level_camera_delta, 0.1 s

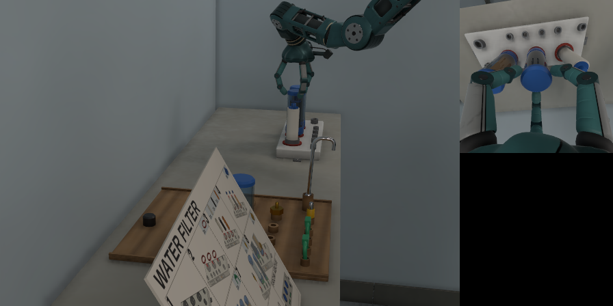R 210 382 1785, 0 100 0, -73 0 -68, 55, tips 0 -36 152, 31 18 152, -31 18 152. Base. Camera 554, 0 31 95, 100 -1 0

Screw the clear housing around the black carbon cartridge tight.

R501500499500445500501t500500500i500500500m500501500 B500500500
